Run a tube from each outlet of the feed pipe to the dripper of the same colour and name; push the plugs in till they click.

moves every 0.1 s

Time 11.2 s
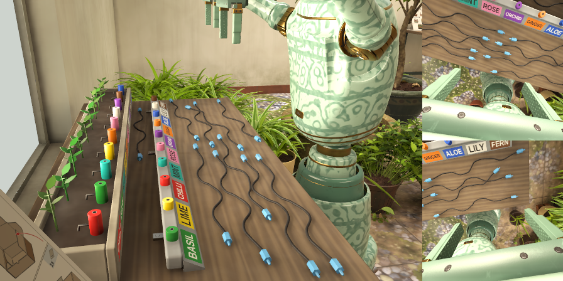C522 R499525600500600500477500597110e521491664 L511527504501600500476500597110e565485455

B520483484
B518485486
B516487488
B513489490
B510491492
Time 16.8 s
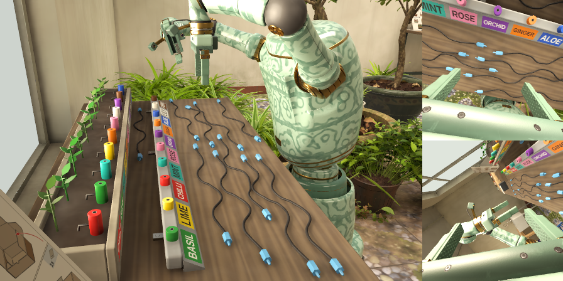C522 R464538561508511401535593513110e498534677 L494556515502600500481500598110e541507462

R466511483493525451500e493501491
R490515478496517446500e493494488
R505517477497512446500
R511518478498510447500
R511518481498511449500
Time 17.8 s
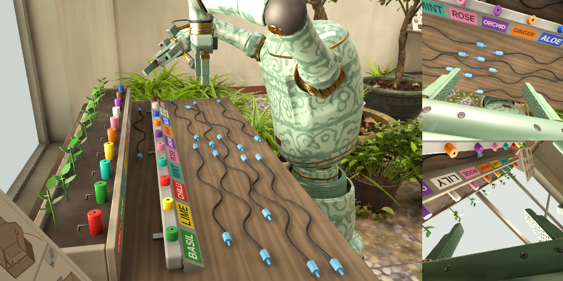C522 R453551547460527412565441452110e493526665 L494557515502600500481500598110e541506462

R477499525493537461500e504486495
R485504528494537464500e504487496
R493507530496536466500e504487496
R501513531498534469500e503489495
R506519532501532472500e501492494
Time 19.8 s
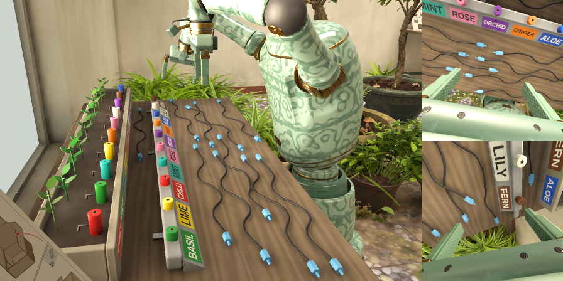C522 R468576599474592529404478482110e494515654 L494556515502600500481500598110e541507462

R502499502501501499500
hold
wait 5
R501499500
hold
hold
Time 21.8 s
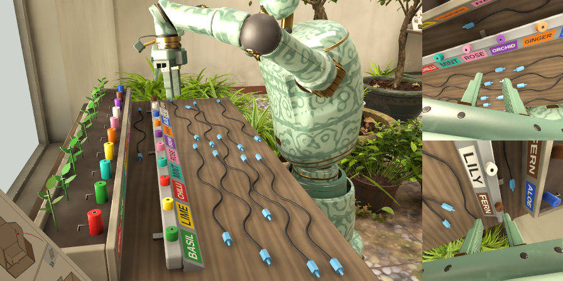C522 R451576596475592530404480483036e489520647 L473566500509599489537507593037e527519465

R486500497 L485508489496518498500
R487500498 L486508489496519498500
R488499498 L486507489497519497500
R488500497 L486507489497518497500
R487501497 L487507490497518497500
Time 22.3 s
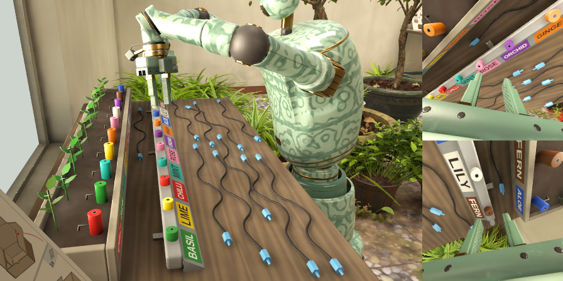C522 R445576595475592531404480483036e487522644 L466570495510598481564509576037e522525468

R487501498 L487508489496519497500
R488502498499499501500 L487509489496519498500
R488503498 L487510489497519498500
R488505497 L487512489497518497500
R487507497 L487514488497518497500
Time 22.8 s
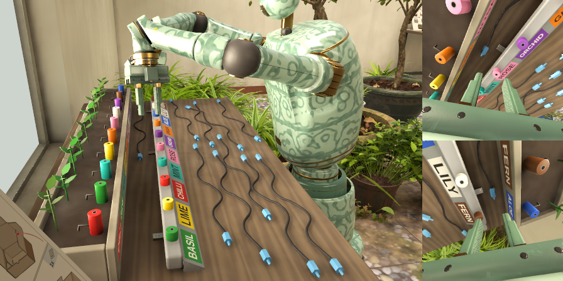C522 R437578593475592530404479482036e486526640 L458576488507596472589507546037e517533470

R487512498 L487519488497519498500
R488516498 L488523489497518498500
R492521498 L491526492497513498500
R496522499 L495524496498508499500
R498513500 L498514499
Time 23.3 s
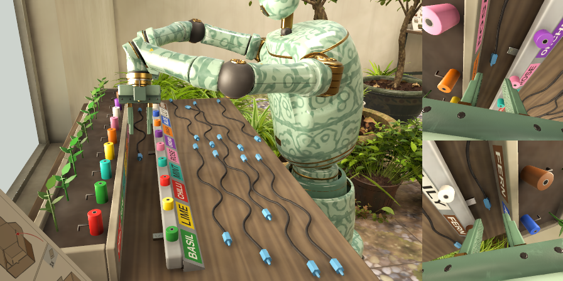C522 R431588592475592530404479482036e483533637 L452589483503594466598504520037e515546469

R500503500 L500504499
hold
hold
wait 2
L501498501
hold
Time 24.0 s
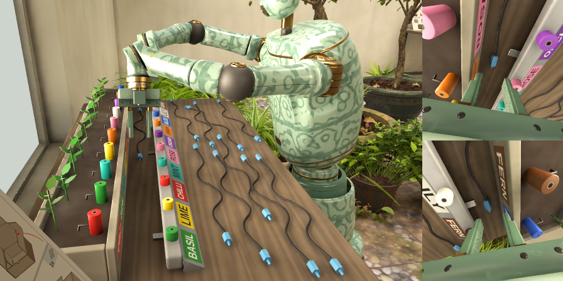C522 R431589592474592530404479482036e483534637 L452590483502594466598505519037e515547469

hold
L501499500
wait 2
R501507503500501500484 L501507500500500500484
R500515505 L500514501499501500500
R499520505500501500500 L499520501
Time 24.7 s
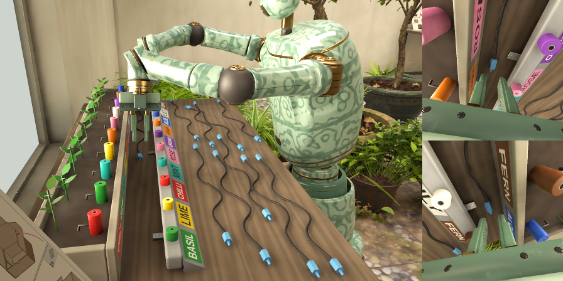C522 R431593594475592530404479483020e483536638 L452594483502594465598505518021e515548469

R498521503500501500500 L498522500
R499520501 L498520500
R499518500 L498518500
R499514500 L499513500
R500509500 L500509500
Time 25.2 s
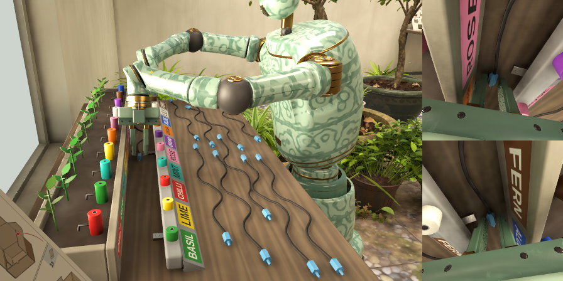C522 R430603594475592531404479483020e481542638 L451603483502594465598505518021e515555470

R501504500
hold
L501499500500500501500
hold
hold
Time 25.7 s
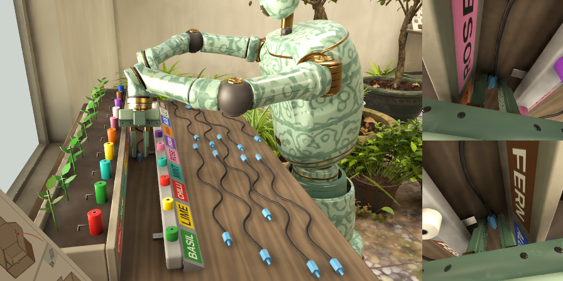C522 R430604594475592531404479483020e481543638 L451604483501594465598505518021e515556469

R500499500500500500480 L500499500500500500480
hold
hold
hold
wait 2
R501488500 L501487500
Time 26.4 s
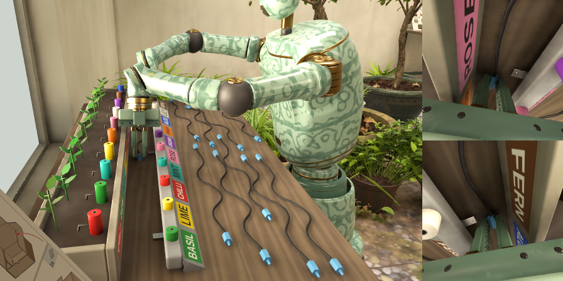C522 R430604594475592531404479483013e481543638 L451604483501594465598505518014e515556470

R502474500499500500500 L502474500
R504460501498501500500 L505460501502499501500
R507454500496501500500 L507453502504497503500
R511456494491502501500 L511455502508495506500
R513462486487503501500 L515463502511494508500
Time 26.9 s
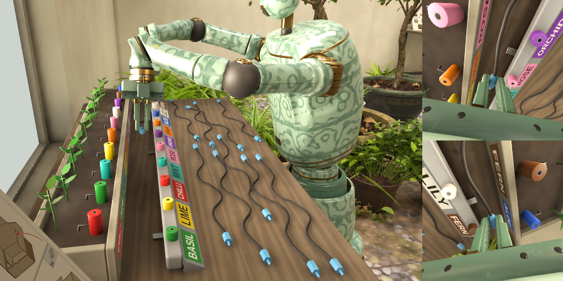C522 R433582592475594522404477488013e484532642 L454583484496596473597511524014e518544466

R513472476485504501500 L517474502513493509500
R512481467483504501500 L517483501514492510500
R511487463483504501500 L517489501514491511500
R511489462483504501500 L516491501514491511500
R511490461482504501500 L516493501514492510500
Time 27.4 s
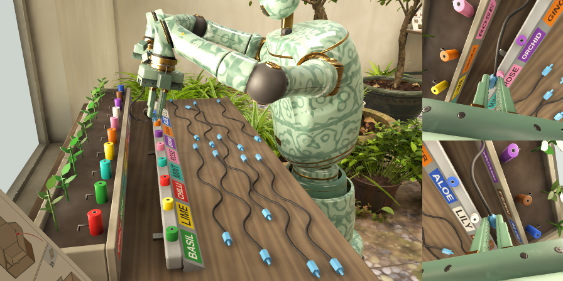C522 R439573574474596494404474503013e485529642 L463575484479598495588521542014e531543452

R510491460482504501500 L516494502515492510500
R510492460483503501500 L516494501515492511500
R510492460483503502500 L516494500514492511500
R510492461482504502500 L517495501514492510500
R510492461482504501500 L516495501514492510500
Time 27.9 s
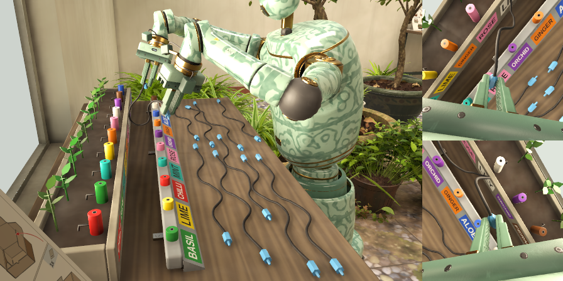C522 R445569552470589466405475519013e483532639 L472572485459590515575525561014e548549441

R510493460483504501500 L516495501514492511500
R509494460483504502500 L516496500514492511500
R509494460483504502500 L515497500514492511500
R508494461482504501500 L514497500514492511500
R507494462482504501500 L514497500514493511500
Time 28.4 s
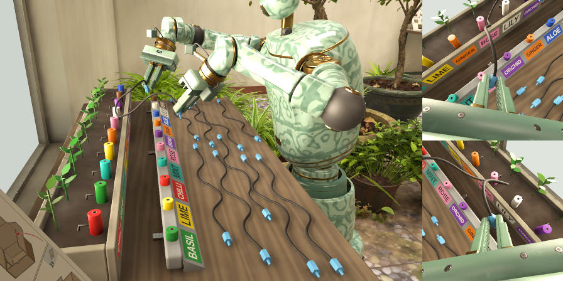C522 R449567531465574442407482533013e482538633 L479571485438573527559521578014e569553434

R507495462482504502500 L513498499514493511500
R506495462483504502500 L511499499514492511500
R503495464483504502500 L508500498515492511500
R500496466483504502500 L504502497515492511500
R497498468483504502500 L499505496514492511500
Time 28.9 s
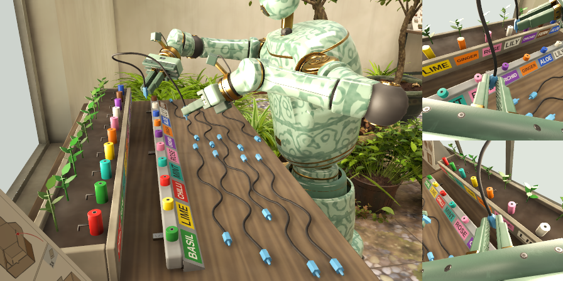C522 R451564511459552425410492544013e481547624 L483571484420551532542510590014e591550434

R487501476484504502500 L485511494513493510500
R475504484485504501500e501523491 L471518492511494509500
R465509490489503501500 L465521493508495506500
R461512492493502501500 L468520496505497504500
R466512493496501501500 L477514499503498503500
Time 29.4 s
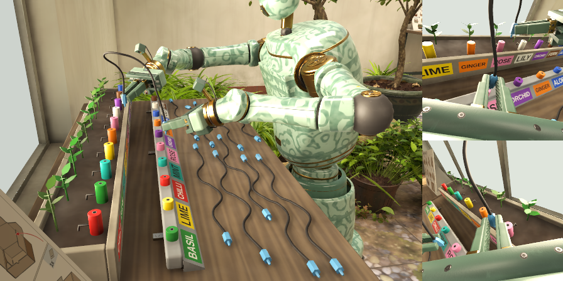C522 R438568503455535418412500548012e482557617 L470580481412536532534501594014e584555434

R475510495 L487509500
R486506499 L494503501
hold
hold
L501499500
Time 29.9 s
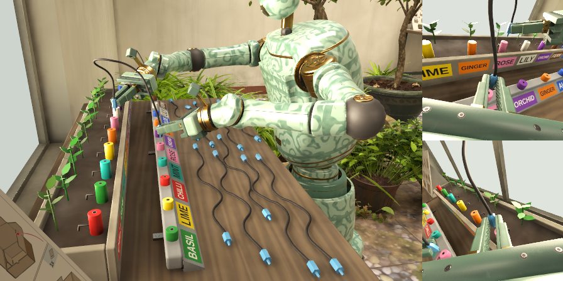C522 R431571501454534418413500549012e483558613 L466583481411534531533500594014e580557434

hold
hold
hold
R500499500
R500500500 L500500500
R498505499499500500500 L500505500
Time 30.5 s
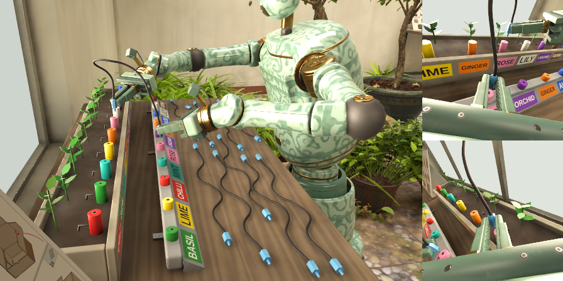C522 R431571501454534418413500549012e483558613 L466583481411534531533500594014e580557434

R495511499 L500510500
R496509499499500499500 L500509500
R499504500 L500504501
R501502500 L501502501
R501504500 L501504500
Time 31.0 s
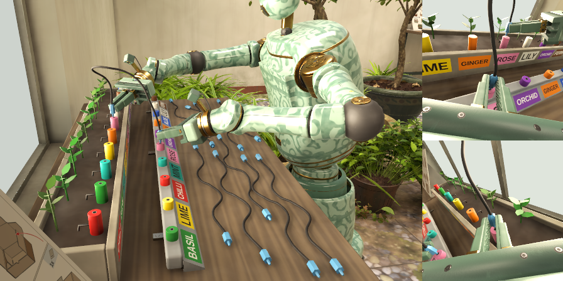C522 R430575501455534417413502549012e483560612 L466587481411534531533500594014e580558434

R500506500 L500506500
R500506501 L501507500
R500507501 L500507500500500499500
R500508500502500499500
L500505500
hold
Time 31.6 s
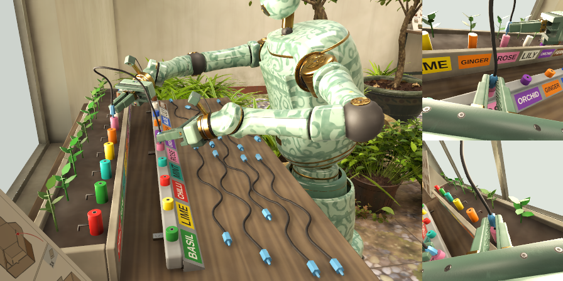C522 R430575501454532417413501549012e483562612 L466588481411533531533500594014e580559434

hold
L500503500
hold
L500507500500500498500
L500512500500500497500
